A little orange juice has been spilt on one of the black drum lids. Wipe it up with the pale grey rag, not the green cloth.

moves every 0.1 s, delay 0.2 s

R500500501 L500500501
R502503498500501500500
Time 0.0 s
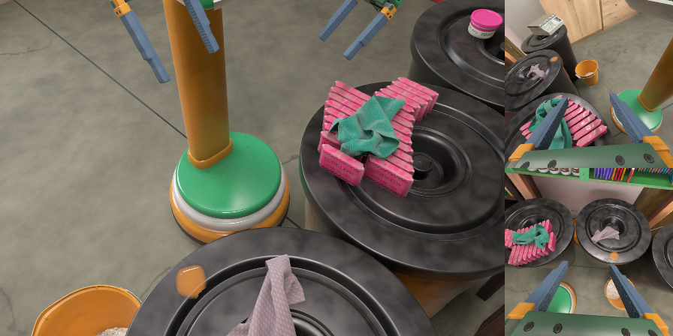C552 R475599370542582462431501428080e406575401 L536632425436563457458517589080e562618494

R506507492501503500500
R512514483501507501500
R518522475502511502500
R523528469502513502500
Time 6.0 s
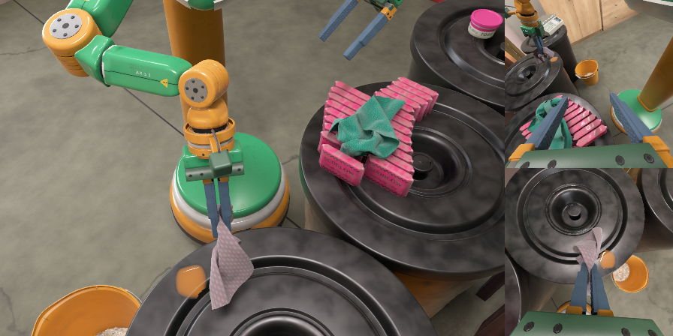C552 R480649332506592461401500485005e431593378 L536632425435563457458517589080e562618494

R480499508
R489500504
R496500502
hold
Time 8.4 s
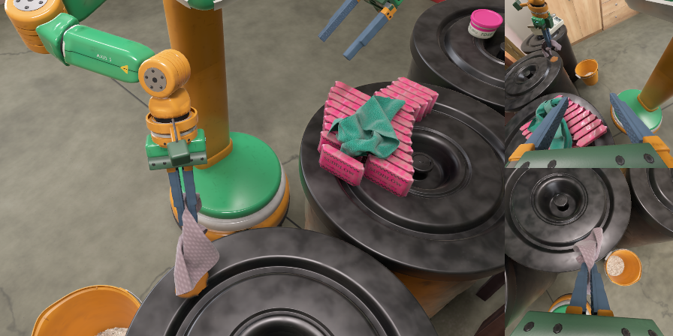C552 R471648335505593463401500485005e423588382 L536632425436563457458517589080e562618494

R499513494
R499519491
R498521489
R499523488
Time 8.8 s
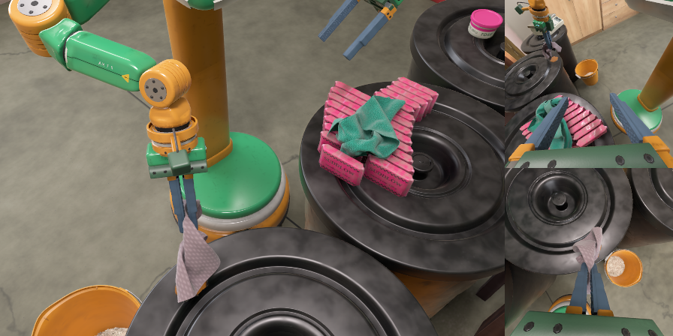C552 R471653333505593463401500485005e425590381 L536632425436563457458517589080e562618494

R499523488
R499522489
R499521489
R499519490
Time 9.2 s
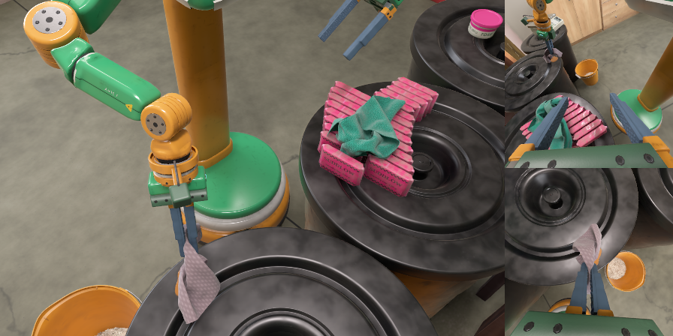C552 R471663327505593463401500485005e429595380 L536632425436563457458517589080e562618494

R499517492
R500514493
R501510495
R501505498
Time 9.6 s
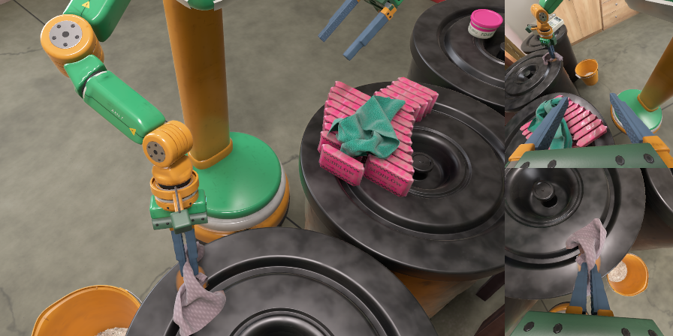C552 R470671323505593463401500485005e433599379 L536632425436563457458517589080e562618494

hold
hold
hold
hold
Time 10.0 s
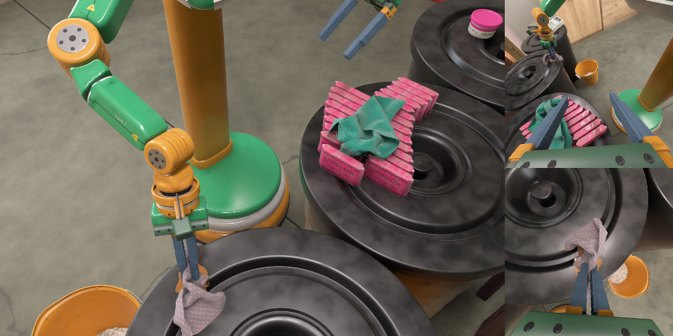C552 R471672322505593463401500486005e434600379 L536632425436563457458517589080e562618494

hold
hold
R500502503
R501502505
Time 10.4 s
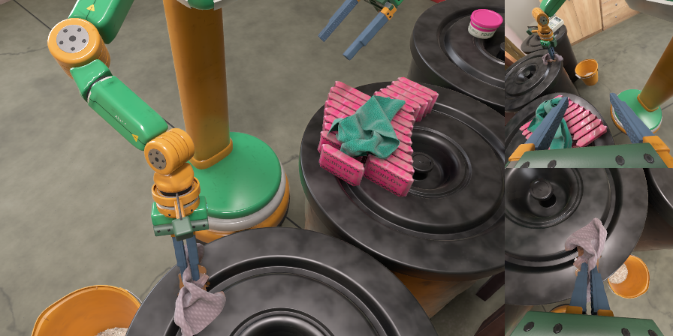C552 R471672322505593463401500486005e434600379 L536632425436563457458517589080e562618494

R504502507
R506502508
R506502506
R506502503
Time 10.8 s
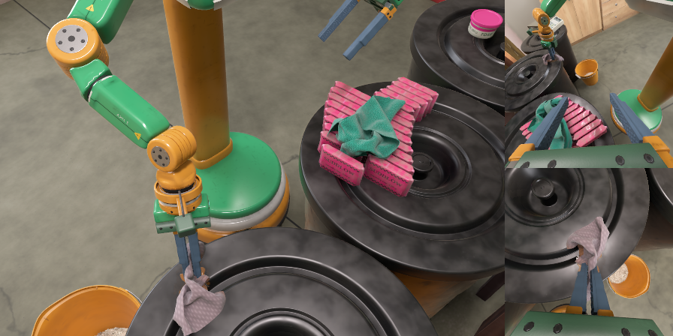C552 R472672324505592462401499486005e433600379 L536632425436563457458517589080e562618494

R505502499
R502502496
R498501492
R494501490
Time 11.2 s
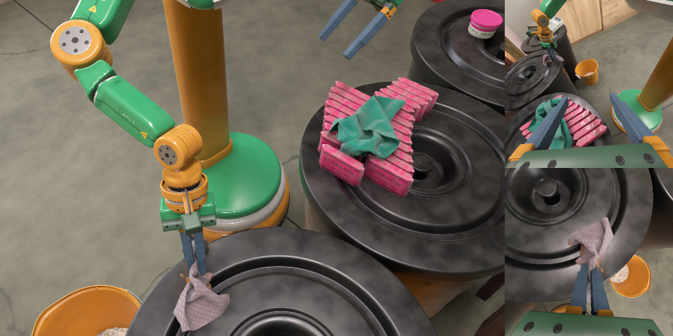C552 R473672324505593463401499486005e435601379 L536632425436563457458517589080e562618494

R491502490
R490501493
R489501496
R490502499
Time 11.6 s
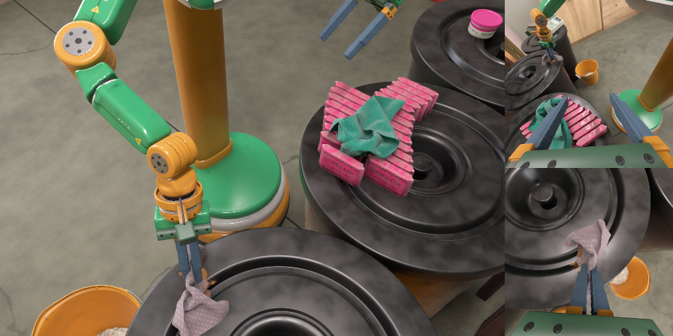C552 R471672320506593463401500485005e435601379 L537632425436563457458517589080e562618494

R493502503
R496502508
R499502512
R503501514501500500500
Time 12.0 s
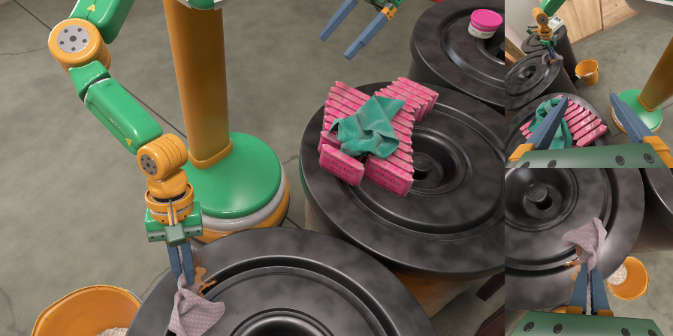C552 R468672321506592462401500485005e433600379 L536632425435563457458517589080e562618494

R508501514
R511502513
R513501511
R513501509
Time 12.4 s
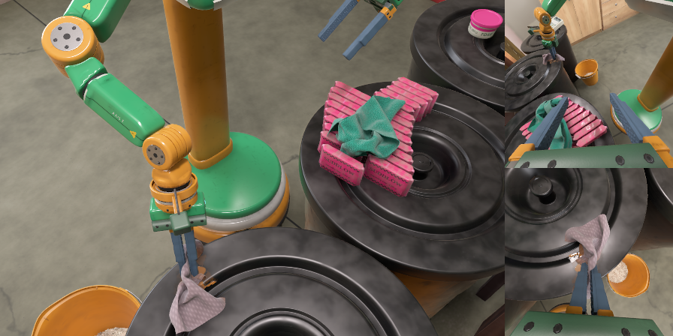C552 R471672325505592462401500485005e432600380 L536632425436563457458517589080e562618494

R512501505
R510501501
R506501496
R501501493
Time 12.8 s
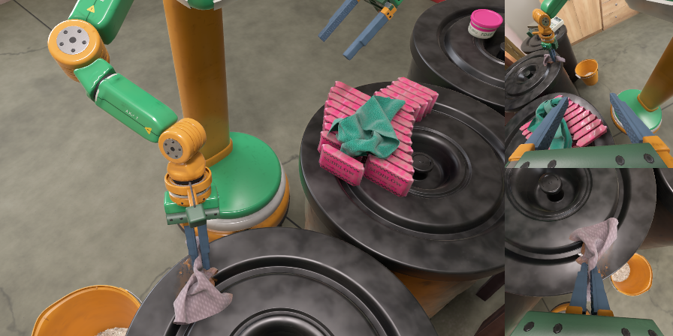C552 R476672327505593463401500486005e434601379 L536632425436563457458517589080e562618494

R496502489
R493502487 L499500500
R489501486
R486501487
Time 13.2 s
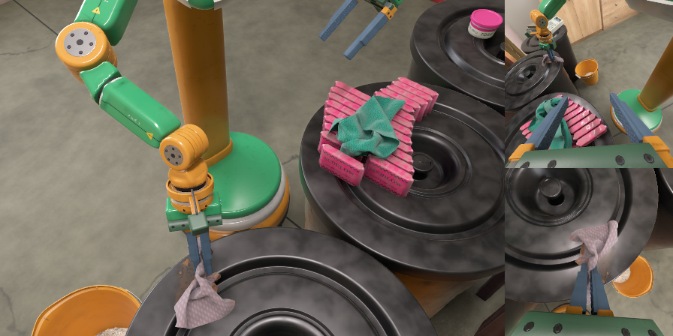C552 R475672323506593463401500485005e436601379 L537632425436563457458517589080e562618494

R485502488
R485502490
R486501494
R488501498
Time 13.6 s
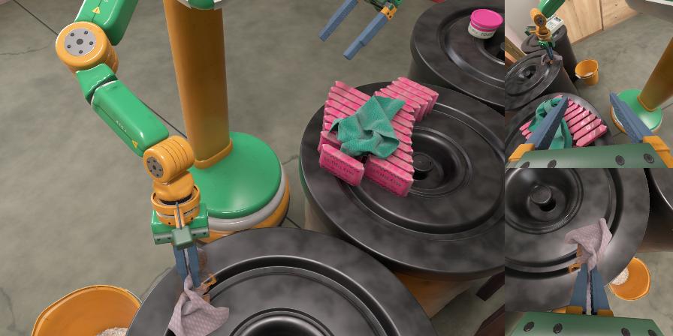C552 R470672318506593463401501485005e436601379 L536632425435563457458517589080e562618494

R493502505
R497502511
R502501517
R507501520
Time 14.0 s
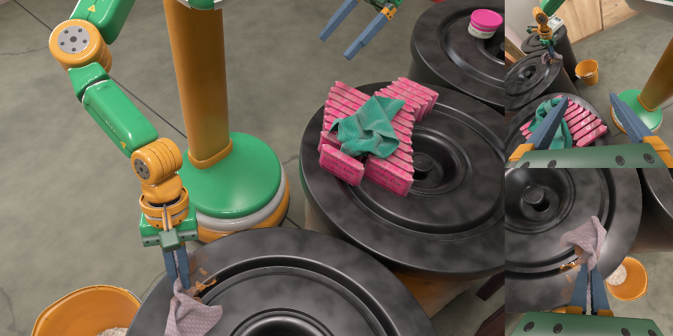C552 R467672319506593462401500485005e433600379 L536632425435563457458517589080e562618494

R514501520
R520501519
R523498517
R525493515
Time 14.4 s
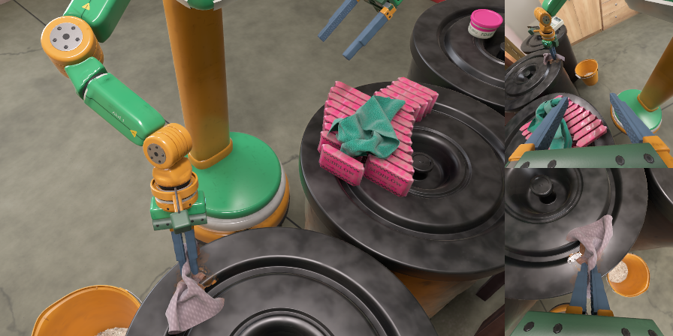C552 R472672327505592462401500486005e432600380 L536632425436563457458517589080e562618494

R523483512
R520474509
R516466506
R513463503
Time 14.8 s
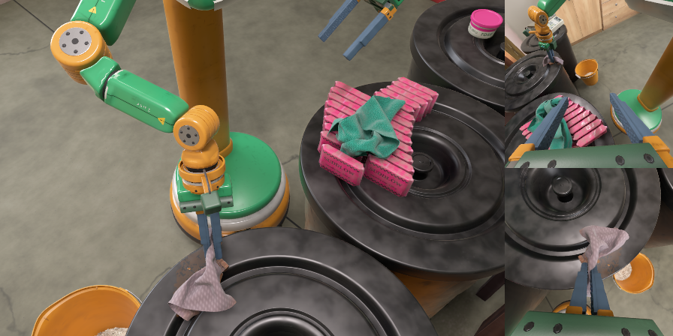C552 R482666331505593463401500485005e435600379 L536632425436563457458517589080e562618494

R509463502
R505466501
R502474501
R501483501
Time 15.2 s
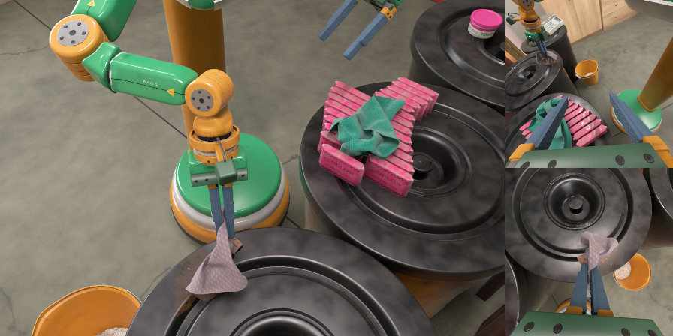C552 R486650332506593463401500485005e436596377 L536632425436563457458517589080e562618494

R500492501
R500497501
hold
hold
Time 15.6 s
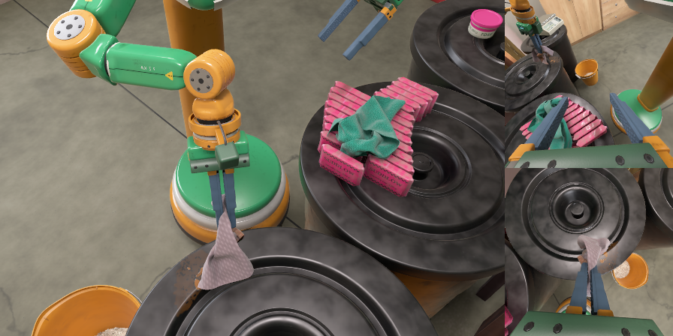C552 R486646333506593463401500485005e437595376 L536632425436563457458517589080e562618494

R500500501
hold
R500500501
R500501501
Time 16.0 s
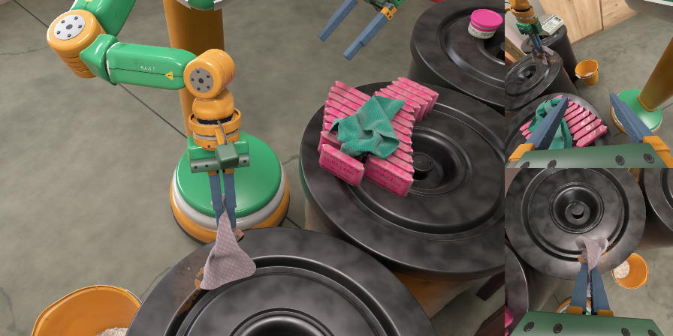C552 R486646333506593463401500485005e437595376 L536632425436563457458517589080e562618494

hold
hold
hold
hold
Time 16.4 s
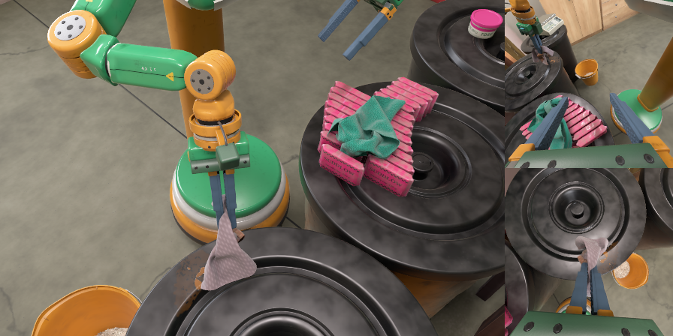C552 R486646333506593463401500485005e437595376 L536632425436563457458517589080e562618494

hold
hold
hold
hold
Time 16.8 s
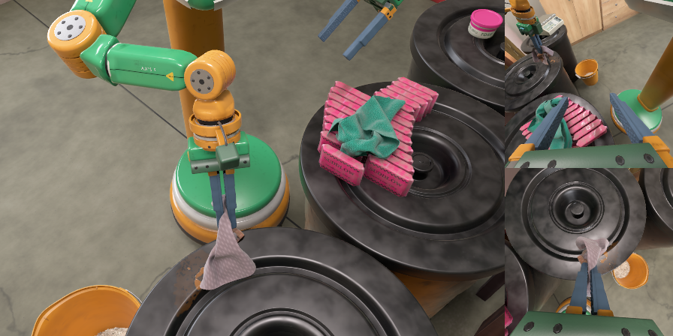C552 R486646333506593463401500485005e437595376 L536632425436563457458517589080e562618494

hold
hold
hold
hold
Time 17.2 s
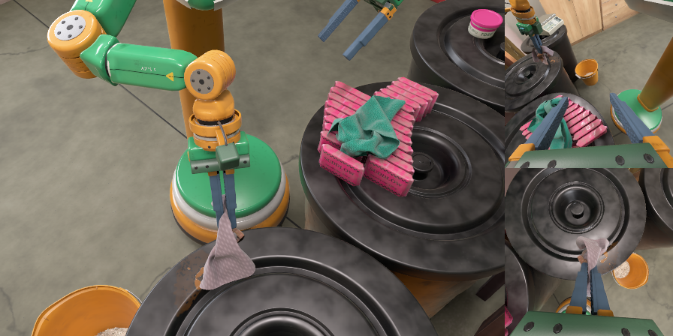C552 R486646333506593463401500485005e437595376 L536632425436563457458517589080e562618494

hold
hold
hold
R500506500
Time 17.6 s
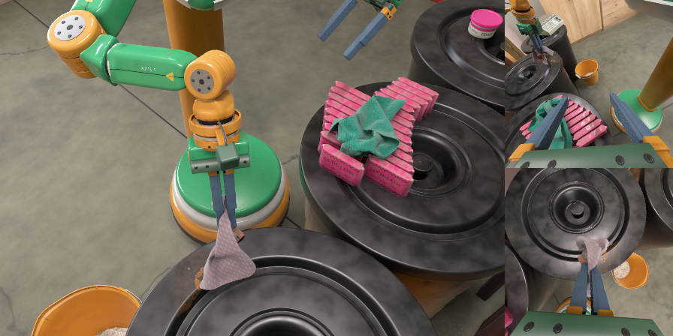C552 R486646333506593463401500485005e437595376 L536632425436563457458517589080e562618494

R500514499
R500524498
R498531497
R496535496
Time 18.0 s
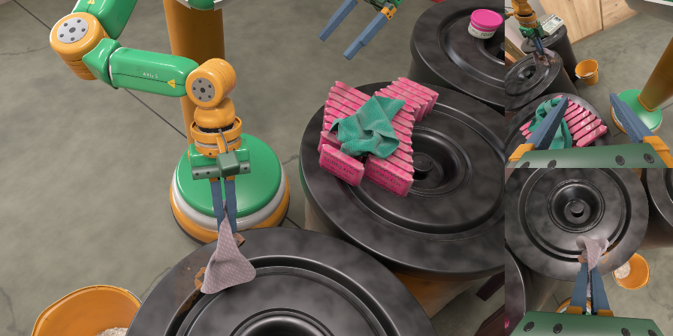C552 R486652332505593463401500485005e437597377 L536632425436563457458517589080e562618494

R494535494
R492531493
R490526493
R487518492
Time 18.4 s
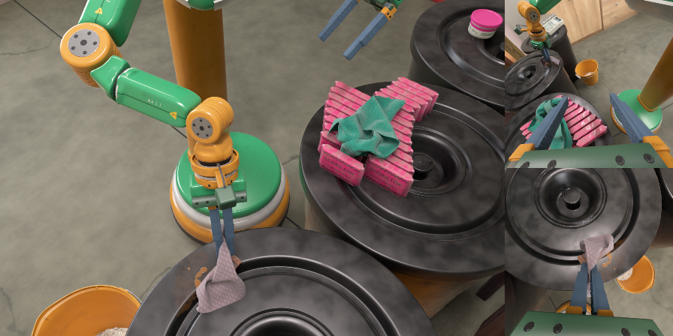C552 R484667329505593464401500485005e439602378 L536632425436563457458517589080e562618494

R485511491
R483505488
R481503486
R480503484
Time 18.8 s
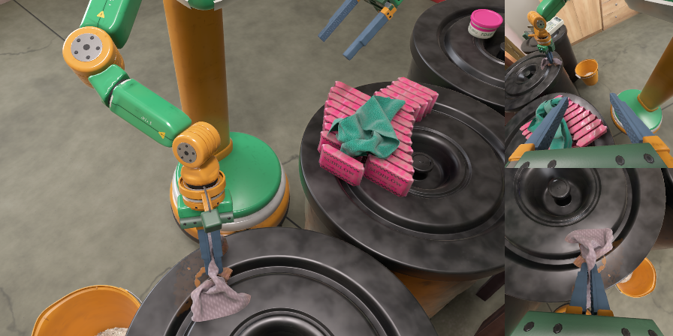C552 R479672325506593463401500485005e438602379 L536632425436563457458517589080e562618494

R480503482
R482503482
R483503483
R484503485
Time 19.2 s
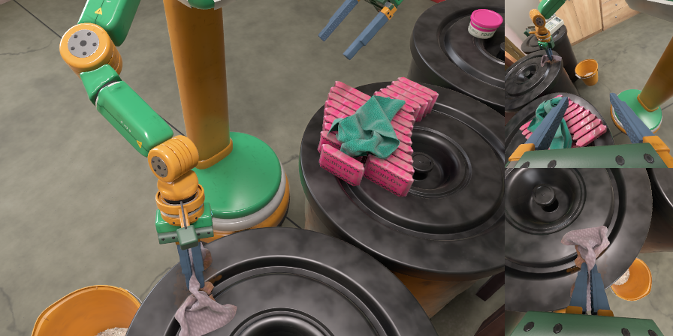C552 R471672318506593463401501485005e438602378 L536632425435563457458517589080e562618494

R484503488
R486503493
R488503498
R491503504
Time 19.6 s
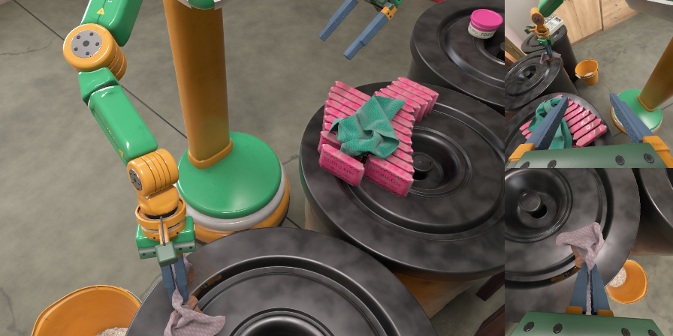C552 R466672313507593463401501485005e439602378 L537632425435563457458517589080e562618494

R494503510
R500503516
R505503522
R511503526
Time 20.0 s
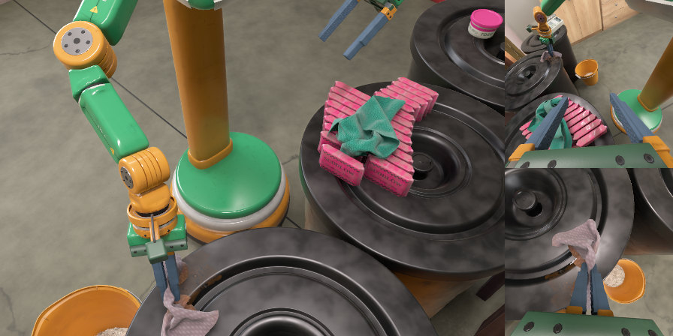C552 R464672316506592462401501485005e434601379 L536632425435563457458517589080e562618494

R517502527e495496501
R522502526
R524502522
R524502518
